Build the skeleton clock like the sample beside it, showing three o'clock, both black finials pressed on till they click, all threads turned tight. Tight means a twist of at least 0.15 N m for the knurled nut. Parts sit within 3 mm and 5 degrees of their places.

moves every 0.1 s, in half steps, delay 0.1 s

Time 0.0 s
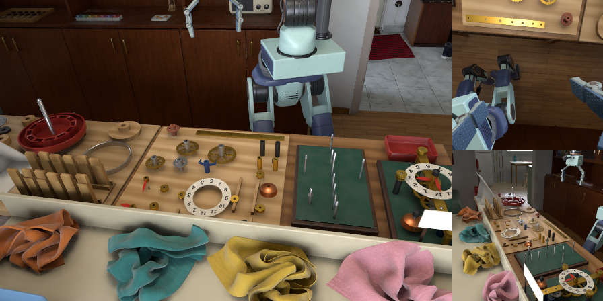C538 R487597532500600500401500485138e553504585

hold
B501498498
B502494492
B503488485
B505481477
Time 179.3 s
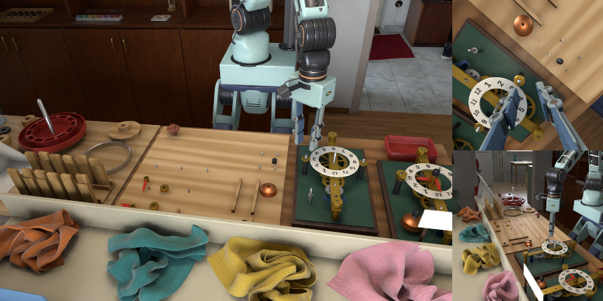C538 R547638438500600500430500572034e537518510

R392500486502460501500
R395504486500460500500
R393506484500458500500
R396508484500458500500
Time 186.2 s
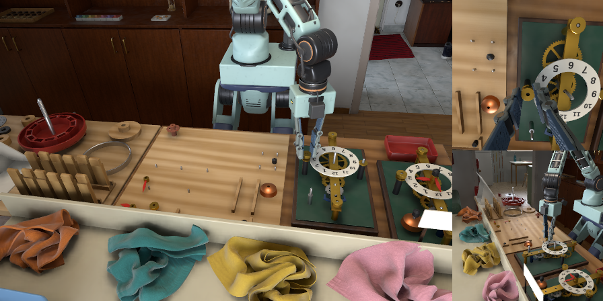C538 R547643434501600500600499502022e507526497

R499502497502610501500
R499502497499610502500
R498502499499610502500
R498502499500610500500e539492509
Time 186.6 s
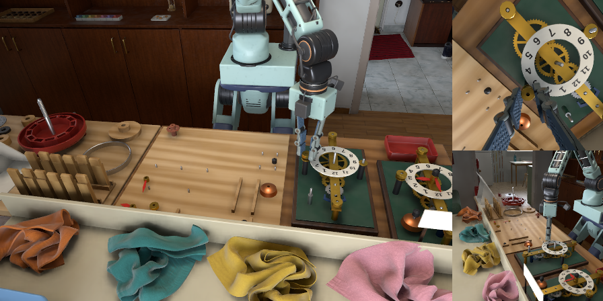C538 R547643434501600500568500427022e514524498

R498502499502610501500
R497502501502610501500
R497502501502610501500
R497502501502612501500
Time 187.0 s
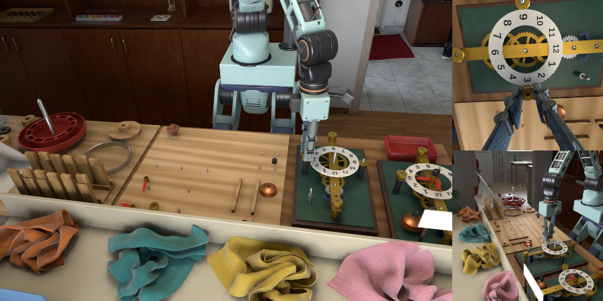C538 R547643433501600500491500400022e522522500

R497502501502610501500
R498502503502610501500
R498502503502610501500
R498502503502612501500
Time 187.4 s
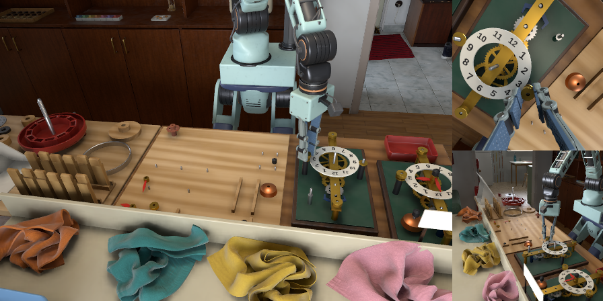C538 R547643433501600500420501440022e528521502

R498502503502612501500
R499502504503610499500
R499502504503610499500
R501502503503610499500
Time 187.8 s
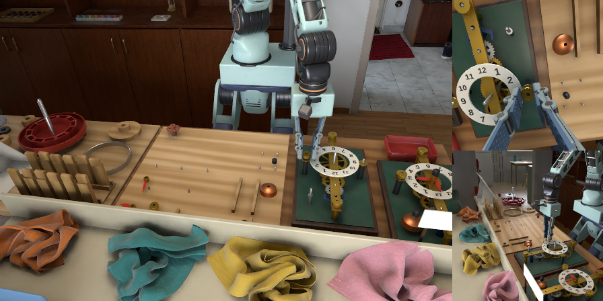C538 R547643433501600499402501521022e534522504

R501502503503610499500
R502502504502610501500
R502502504502610501500
R503502502500612500500
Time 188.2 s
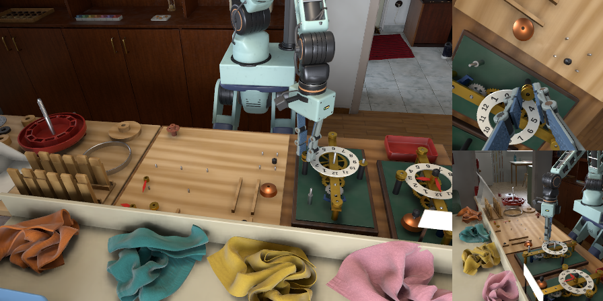C538 R546643433500600500450500587022e541523505

R503502502500610500500e541512508
R502502501502610501500
R503502499502610501500
R503502499500610500500
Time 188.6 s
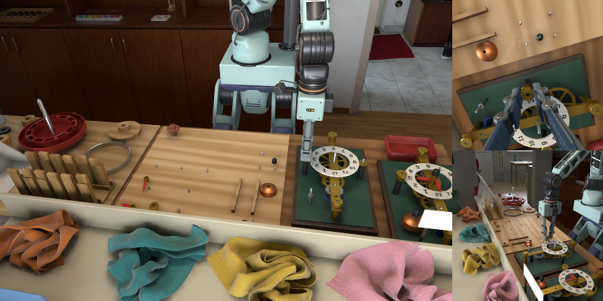C538 R546643434500600500532500595022e549525507

R503502499500610500500
R503502499500610500500
R501502498500612500500
R501502498500602500500e543526504
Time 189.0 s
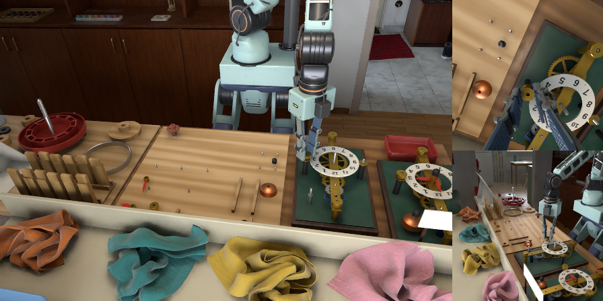C538 R546643434500600500592500539022e556528508

R501500498500564500500
hold
hold
R499500497500500500500
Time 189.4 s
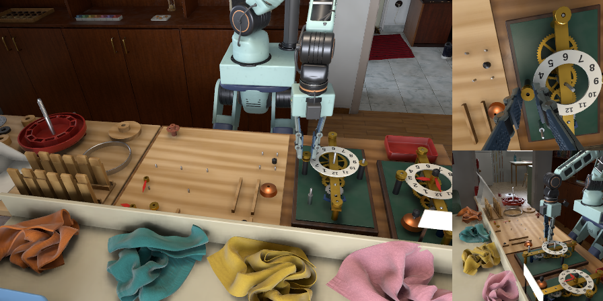C538 R546643434500600500600500491022e562531509

hold
R499500497500500500510
hold
hold
hold
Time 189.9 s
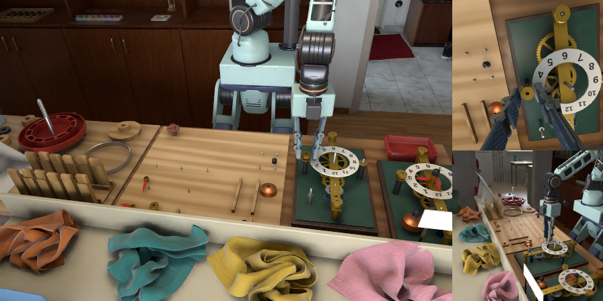C538 R546643433500600500600500491033e562532508

R499502502500492500500
R500502500500454500500
R500500500500412500500
R500498500500394500500
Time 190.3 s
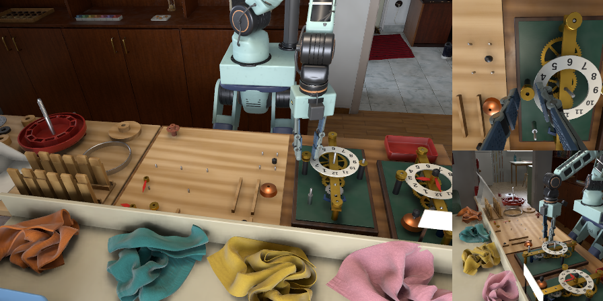C538 R547644433500600501599500515033e561531508

R500500500500390500500
R500500500498390499500
R500500500498390499500
R500498500500392500500
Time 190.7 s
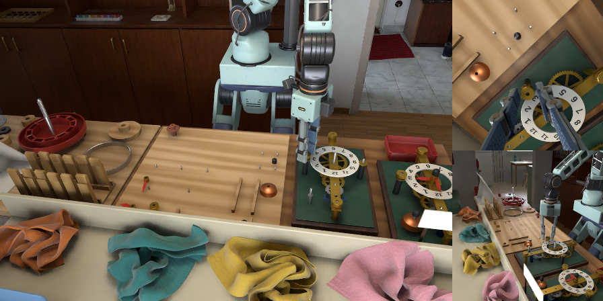C538 R546644433500600500555500583032e553527507

R500500500500390500500e473492494
R500500500500390500500
R500500500500390500500
R500500500501390498500
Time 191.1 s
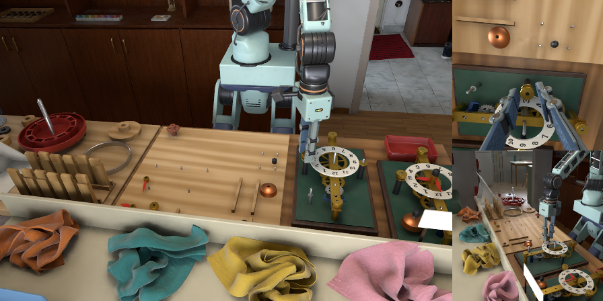C538 R547644434500600500475500597032e546524506

R500500500501390498500
R500500500500390500500
R500500500500390500500
R500500500500390500500
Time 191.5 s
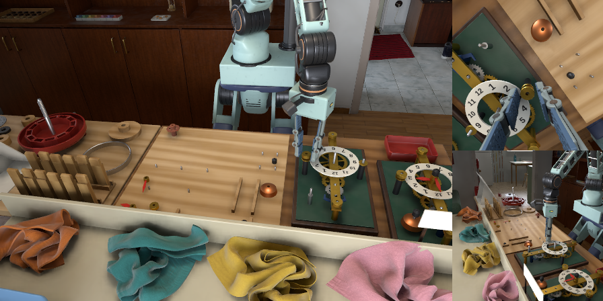C538 R547644434500600500411500546032e539523504

R500498500500392500500
R500500500500390500500
R500500500500390500500
R500500500500390500500
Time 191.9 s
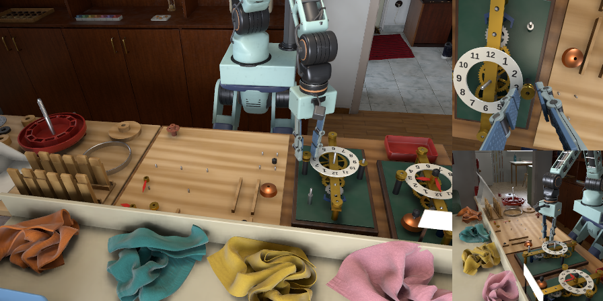C538 R547644434500600500406500465032e532522503

R500500500501392498500
R500500500501392498500
R500500500500390500500
R499500502500390500500
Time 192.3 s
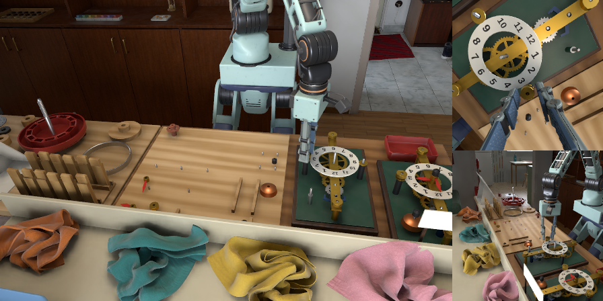C538 R547643433500600501463501407032e525522501

R500502500500388500500e476502493
R500500500500390500500
R500500500500392500500
R500500500501392498500
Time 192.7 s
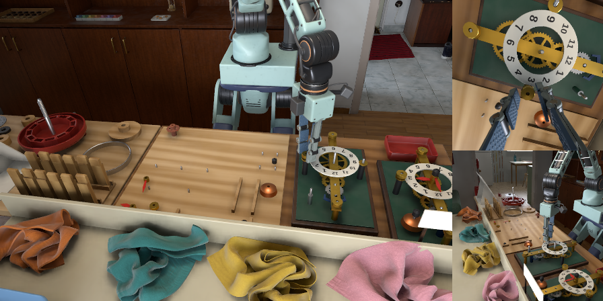C538 R547643434500600501545501411032e519523499

R500500500501390498500
R500500500498390499500
R500500500498392499500
R500500500500390500500
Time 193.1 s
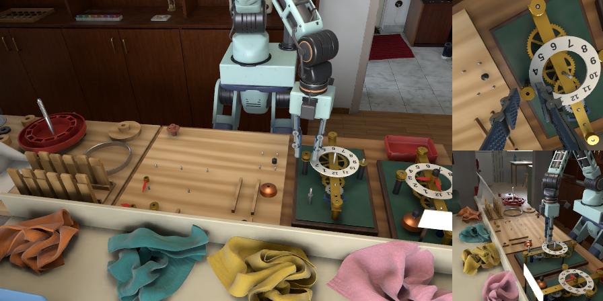C538 R547643434500600500596500473032e512524498

R500500500500398500481
R500500500500436500500
R500500500500478500500
hold
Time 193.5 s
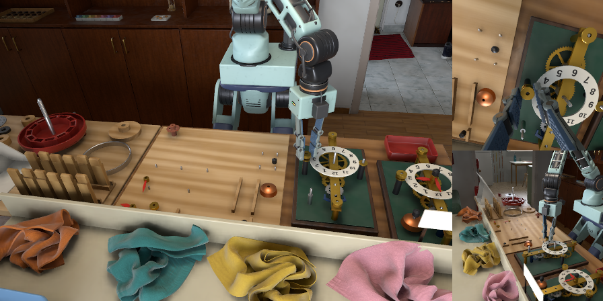C538 R547643434500600500595500531025e506526496

hold
hold
hold
hold
R500500500500548500500
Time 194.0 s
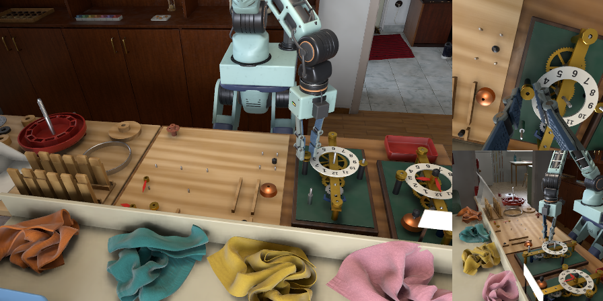C538 R547643434500600500595500532024e506526496

R500502500500594500500
R500502500500610500500e538486511
R500500500500608500500
R500500500500610500500
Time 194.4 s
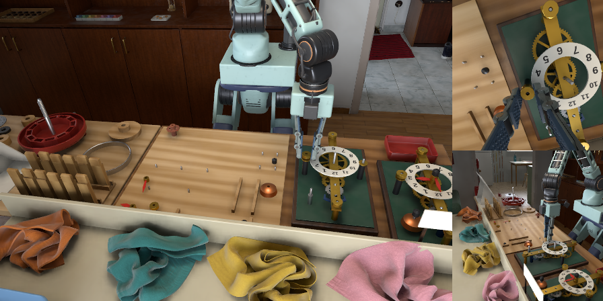C538 R547643434500600500594500467024e511524497

R500500500500610500500
R500500500500610500500
R500500500500610500500
R500500500500610500500
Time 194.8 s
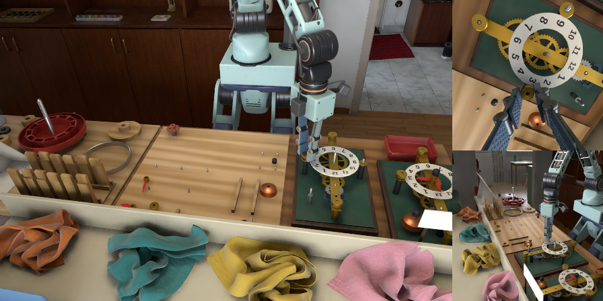C538 R547643433500600500539500408024e518523499

R500500500500610500500
R500500500502610501500
R499500502502610501500
R499500502500610500500
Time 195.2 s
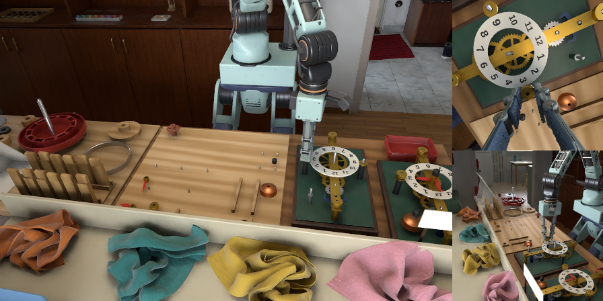C538 R547643433500600501457501410024e524522501

R499500502500610500500
R499500502502612501500
R499500502502610501500e536504507
R499500502500610500500
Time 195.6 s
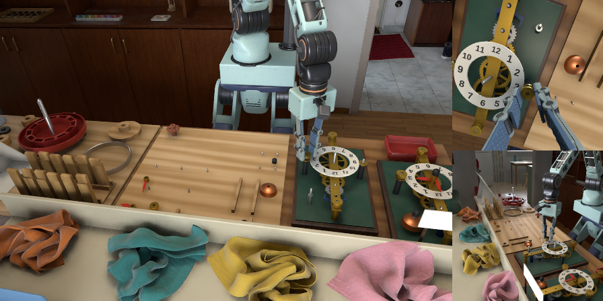C538 R547643433500600500404501472024e531522502

R499500502500610500500
R499500502500610500500
R500500500500610500500
R500500500502612501500
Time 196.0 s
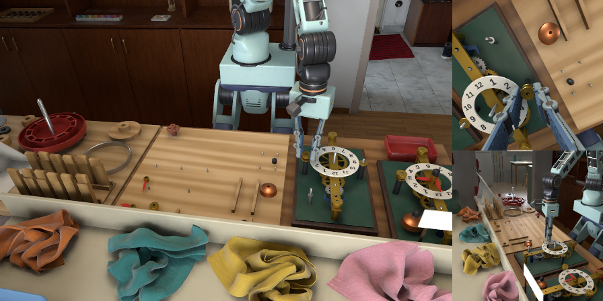C538 R547643433500600500415500553024e538522504

R502500501500610500500
R502500501500608500500
R500500500500610500500
R500500500500610500500
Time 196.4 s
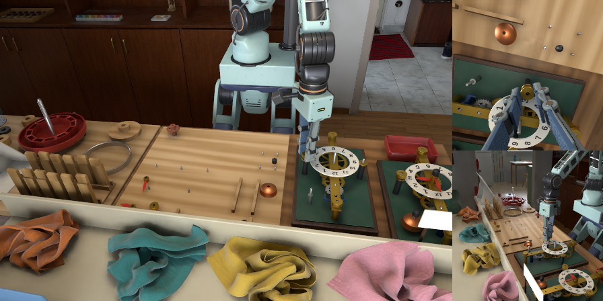C538 R546644433500600500482500598024e544524506

R500500500500610500500e541514508
R500500500500610500500
R502500501502610501500
R500500500502610501500
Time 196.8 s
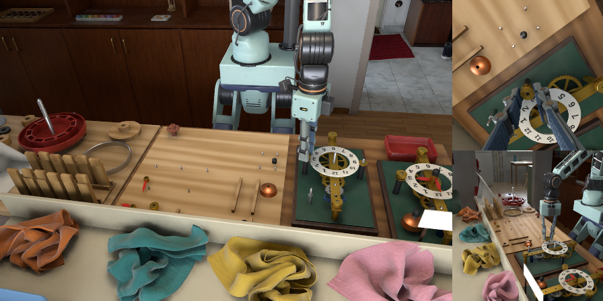C538 R546644433501600500561500579024e552526507

R500500500502610501500
R500500500500610500500
R500500500500604500500
R500500500500564500500
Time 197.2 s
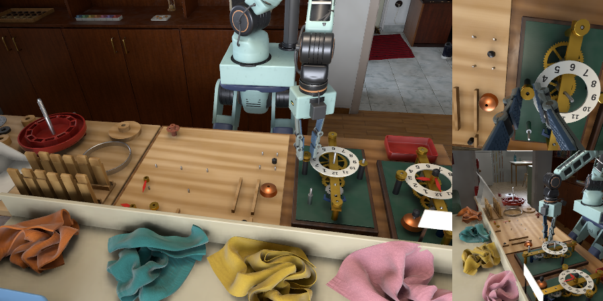C538 R546644433500600500600500508024e560530508

R500500500500522500500
hold
hold
R500500500500500500510
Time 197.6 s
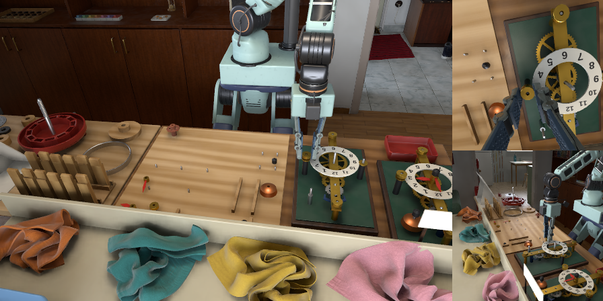C538 R546644433500600500599500489024e562532509

R500500500500500500508
hold
hold
R500500500500472500500
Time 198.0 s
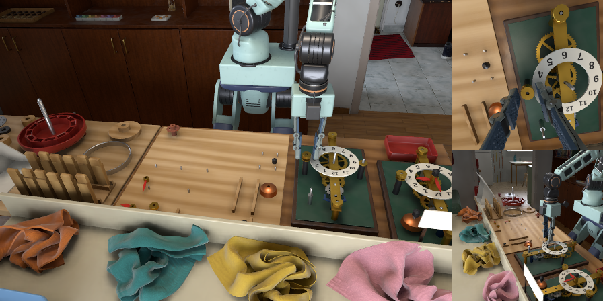C538 R546644433500600500599500489032e562532509

R500500500500426500500
R500500500500394500500
R500500500500384500500
R500500500500384500500
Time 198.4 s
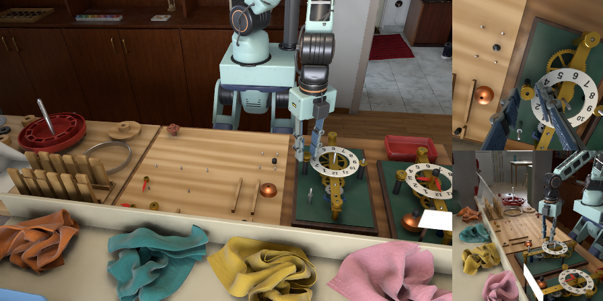C538 R546644433500600500593500536032e558529508

R498500499500384500500
R500500500500382500500
R500500500500382500500e470488495
R500498500501384498500
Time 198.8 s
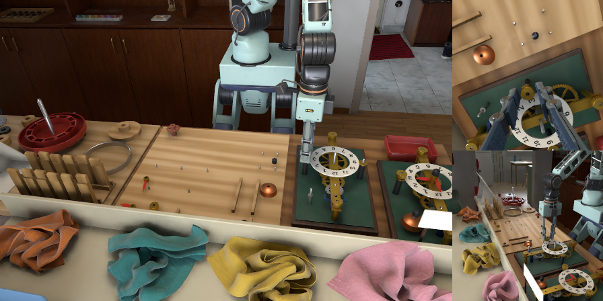C538 R547644434500600500520500598032e550525506

R500500500501384498500
R498500499498384499500
R500500500498384499500
R502500501500382500500
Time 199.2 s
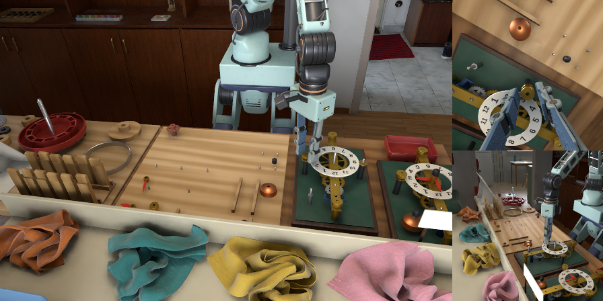C538 R547644433500600500437500577032e542523505

R500500500500382500500
R500498500500384500500
R499500502500386500500
R500500500500384500500
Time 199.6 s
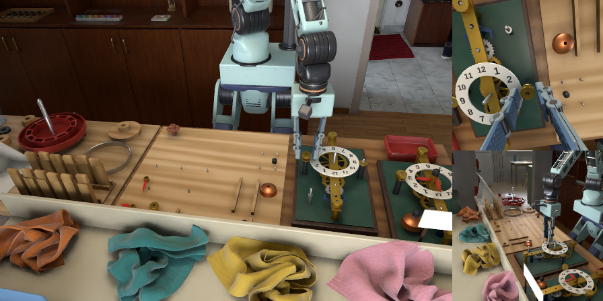C538 R547643434500600500400500499032e535522504

R500500500500384500500
R500500500500382500500
R500500500500382500500e477502492
R500500500500386500500
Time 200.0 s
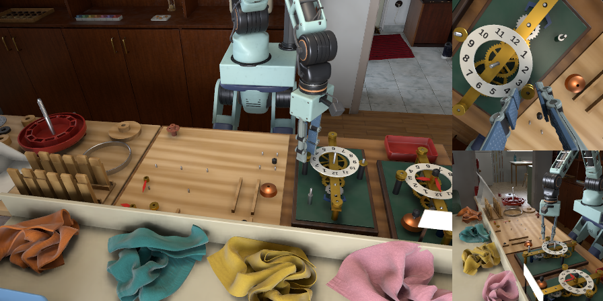C538 R547643434500600500438500422032e527522502

R500500500500384500500
R499500502500382500500
R500500500500382500500
R500500500500384500500
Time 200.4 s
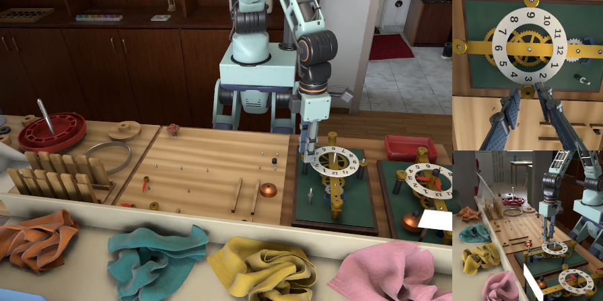C538 R547643434500600500511500401032e521522500

R500500500500384500500
R500500500500384500500
R500500500500384500500
R500500500500384500500
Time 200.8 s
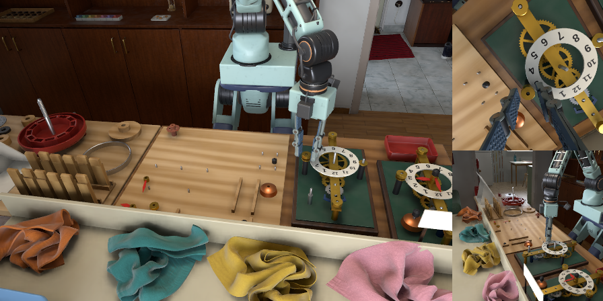C538 R547643434500600500584500446032e514524498

R500500500500384500500
R500502500501412498481
R500500500501458498500
R500500500
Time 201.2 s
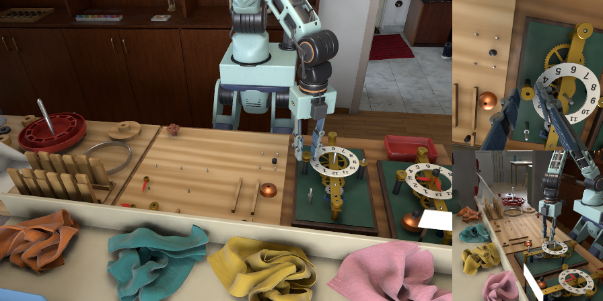C538 R547643434500600501597500526030e507526496

hold
hold
hold
hold
